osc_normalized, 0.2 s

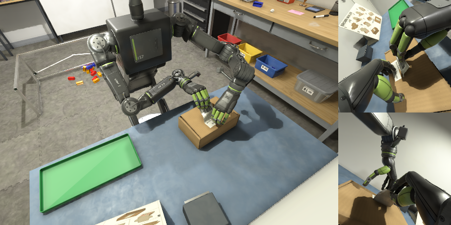R 464 119 152, 78 3 -62, 62 3 78, 0, tips 15 41 123, 22 50 124, 4 53 124, -12 48 120, -27 50 110. L 518 165 115, -4 14 -99, -24 96 14, 71, tips 15 -4 124, 21 -90 126, 4 -89 126, -12 -90 122, -27 -88 110. Base. Camera 901 -298 760, -60 30 -74, 49 87 -4

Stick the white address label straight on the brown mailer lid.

[0.000, -0.003, 0.001, 0.000, 0.000, 0.000, 0.99, 0.000, 0.000, 0.000, 0.000, 0.000, 0.000, 0.000, 0.000, 0.000, 0.000, 0.000, 0.000, 0.000, 0.000, 0.000, -0.028, 0.139, 0.017, -0.002, 0.002, -0.042, -0.47, 0.000, 0.000, 0.000, 0.000, 0.000, 0.000, 0.000, 0.000, 0.000, 0.000, 0.000, 0.000, 0.000, 0.000, 0.000, 0.000, 0.000, 0.000]
